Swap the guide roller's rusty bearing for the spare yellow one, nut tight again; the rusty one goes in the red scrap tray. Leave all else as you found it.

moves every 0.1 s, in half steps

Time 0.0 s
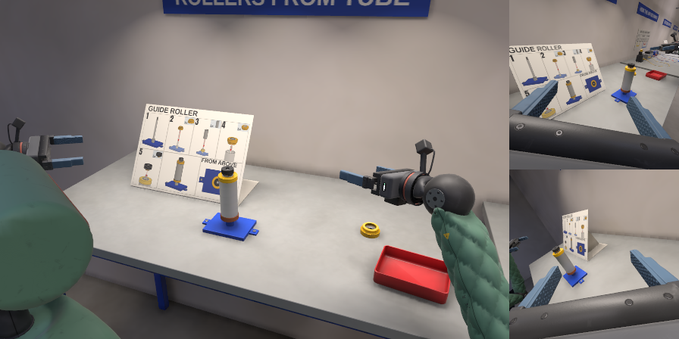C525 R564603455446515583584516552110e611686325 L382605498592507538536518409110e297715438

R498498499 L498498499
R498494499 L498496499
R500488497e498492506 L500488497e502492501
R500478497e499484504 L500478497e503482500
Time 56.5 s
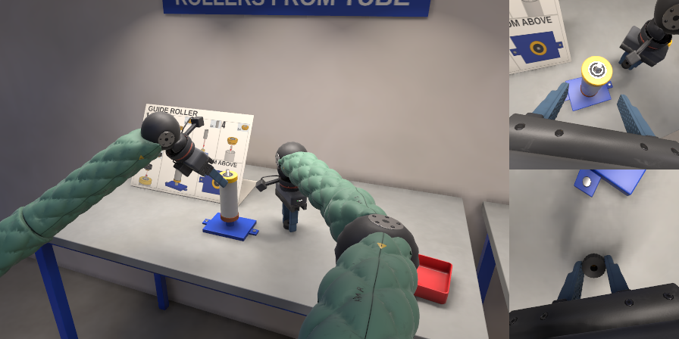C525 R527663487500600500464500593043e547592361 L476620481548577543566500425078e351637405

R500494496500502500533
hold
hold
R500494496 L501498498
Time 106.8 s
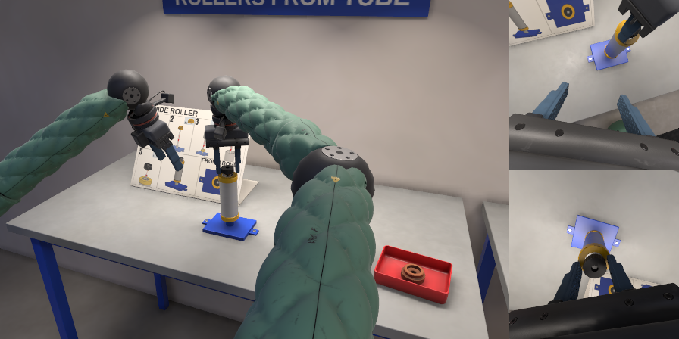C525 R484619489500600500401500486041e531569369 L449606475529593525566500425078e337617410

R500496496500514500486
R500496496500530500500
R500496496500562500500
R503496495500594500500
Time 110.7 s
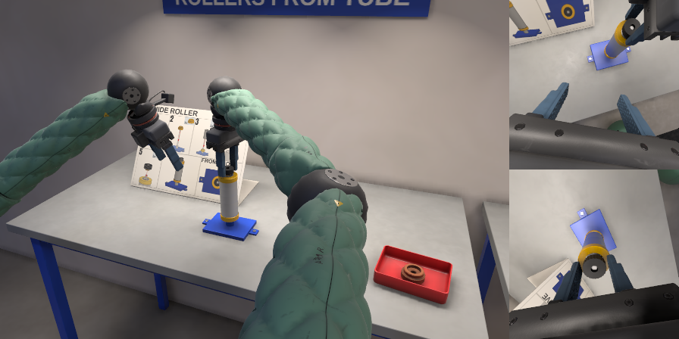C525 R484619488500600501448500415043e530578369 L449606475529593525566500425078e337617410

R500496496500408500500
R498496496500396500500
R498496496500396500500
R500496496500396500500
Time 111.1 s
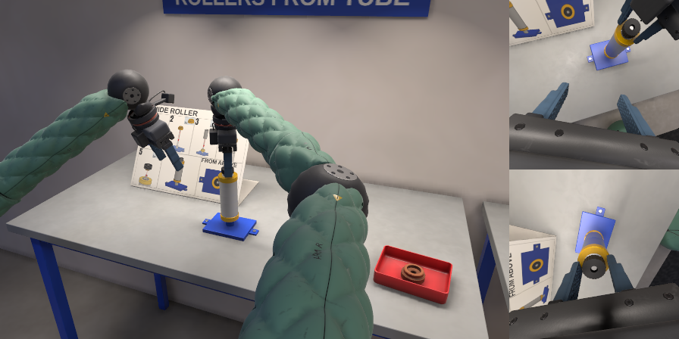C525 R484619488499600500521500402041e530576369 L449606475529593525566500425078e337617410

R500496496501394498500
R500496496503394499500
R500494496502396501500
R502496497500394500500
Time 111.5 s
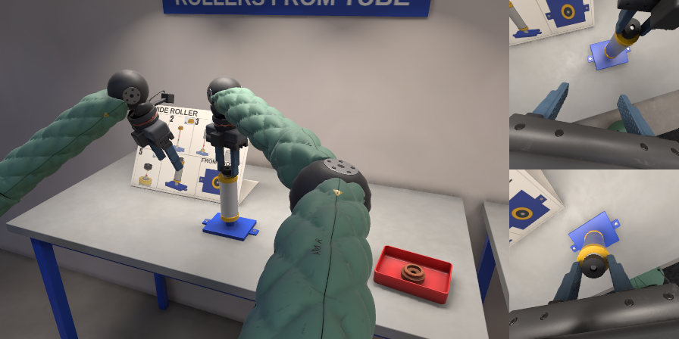C525 R484619489500600500584500445041e531574369 L449606475529593525566500425078e337617410

R500496496500394500500
R499496494500394500500
R500496496502394501500
R500496496502392501500e466506509
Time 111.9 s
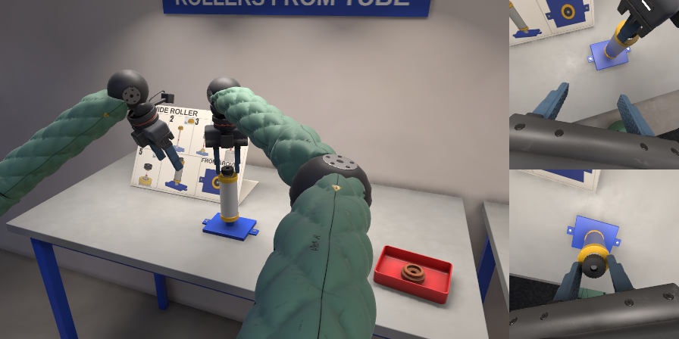C525 R484619489500600500598500521041e531572369 L448606475529593525566500425078e337617410

R502496497500396500500
R500498496500394500500
R500496496500394500500
R500496496502394501500
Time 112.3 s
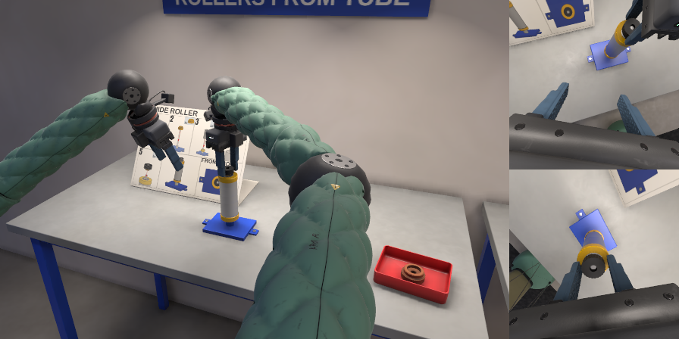C525 R484619489500600500555500584041e530572369 L449606475529593525566500425078e337617410

R500496496502396501500
R502496494502394501500
R500496496500394500500
R502496497501394498500
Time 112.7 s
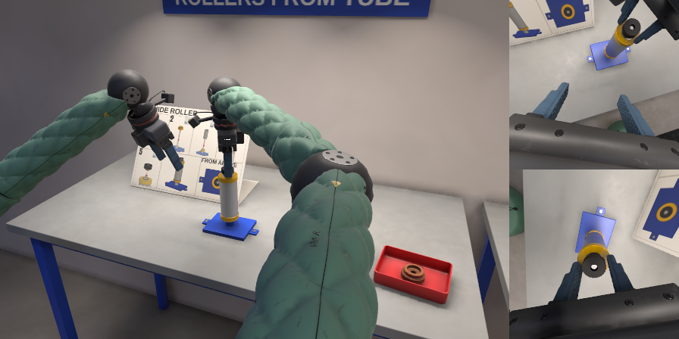C525 R484619489500600500479500598041e531570369 L449606475529593525566500425078e337617410

R500496496502394501500
R500496496500394500500
R500496496500400500500
R500496496500438500500
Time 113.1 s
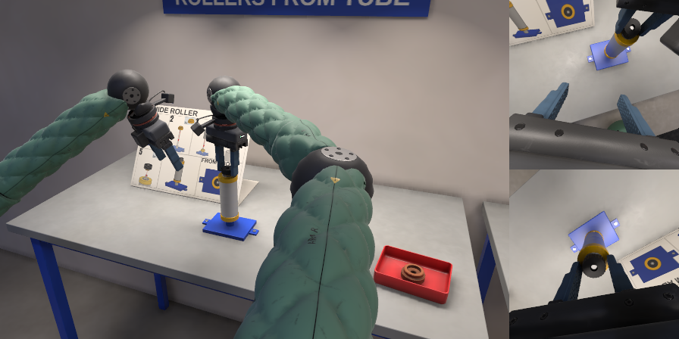C525 R484619489500600500419500559041e531569369 L449606475529593525566500425078e337617410

hold
R500498496500496500500
hold
hold
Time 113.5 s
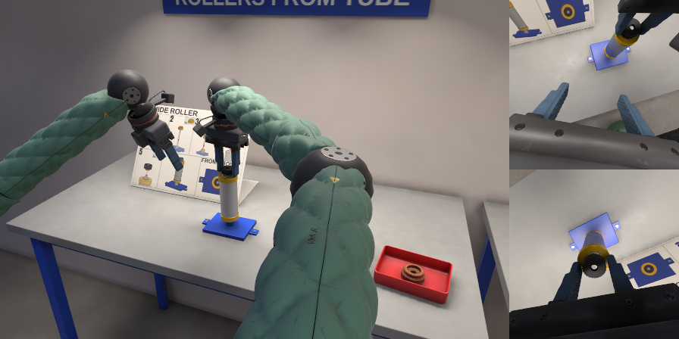C525 R484619489500600500417500555041e531569369 L449606475529593525566500425078e337617410

R500496496500512500460
R500496496500528500500
R500496496500558500500e466516509
R502496494500588500500 Le509504504
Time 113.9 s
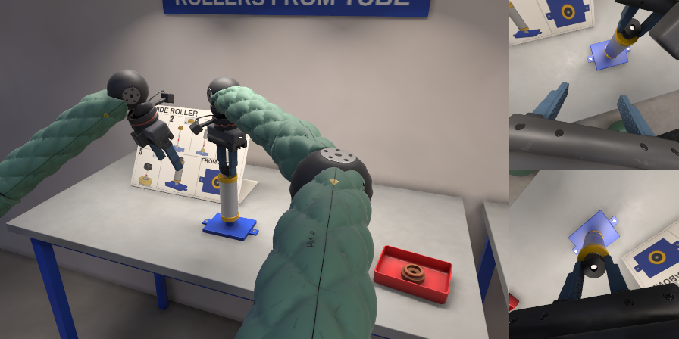C525 R484619489500600500438500578033e531570369 L448607475529593525566500425078e337618410

R502496494500604500500e463516509
R500496496500606500500
R500496496500604500500
R500496496500606500500
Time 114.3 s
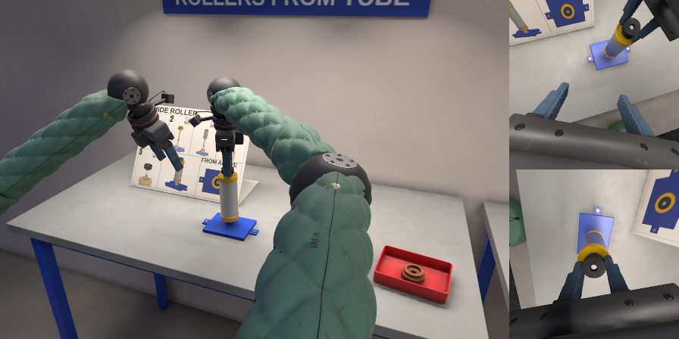C525 R484619489500600500510500599033e531571369 L449606475529593525566500425078e336617409

R500496496500606500500
R500496496500606500500
R500496496500606500500
R502496497500604500500
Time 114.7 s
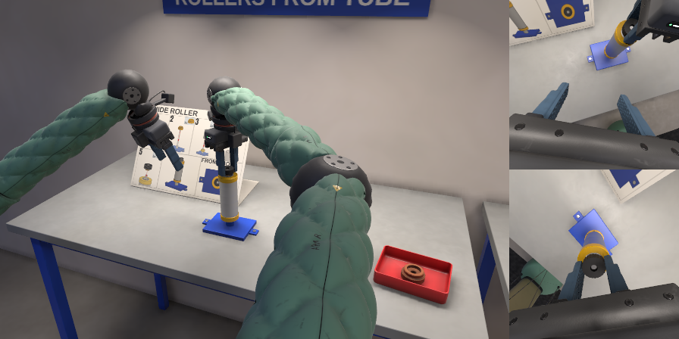C525 R484619488500600500578500563033e531572369 L449606475529593525566500425078e336617409

R502496497500602500500
R502496497500604500500
R502496497500606500500
R502496497500606500500
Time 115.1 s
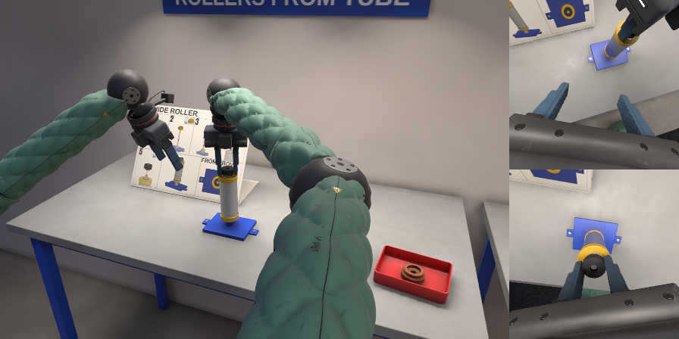C525 R484619488500600500600500490033e531573369 L448606475529593525566500425078e336617409

R502496497500606500500
R502496497500604500500
R502496497499604502500
R502496497499604502500e461510508
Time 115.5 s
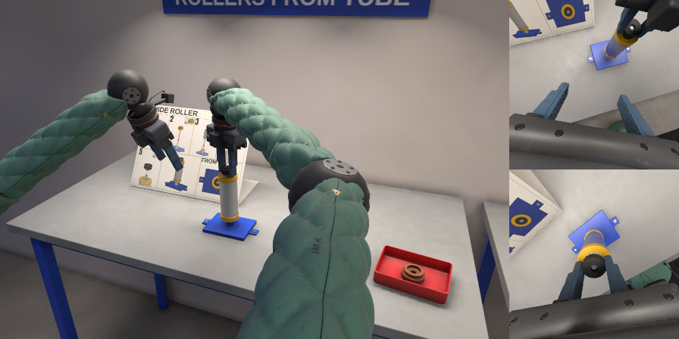C525 R483620488499600500564500423033e530574369 L448606475529593525566500425078e336617409

R502496497500592500500
R502496497500578500500
R502496497500566500500
R503496495500560500500
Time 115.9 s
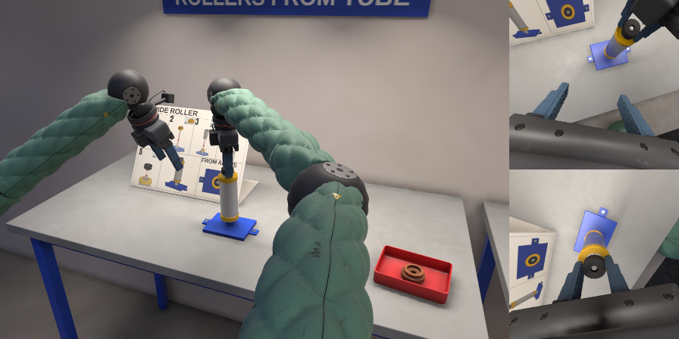C525 R484620489500600500515500401033e530575369 L449606475529593525566500425078e337617410

R500496496500552500500
R500496496500544500500
R500496496500526500500
hold
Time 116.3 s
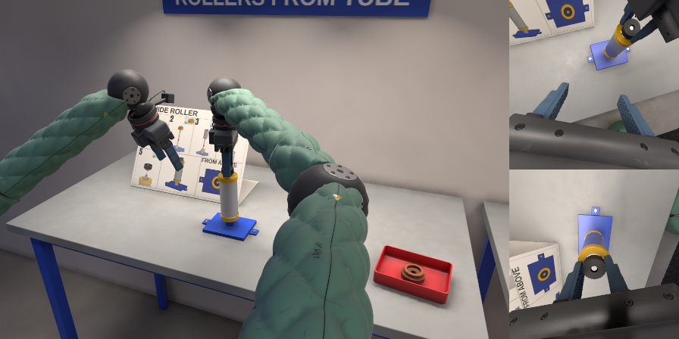C525 R484620489500600500492500400032e530576369 L449606475529593525566500425078e337617410

R500496496
hold
R500496496500504500538
hold
hold
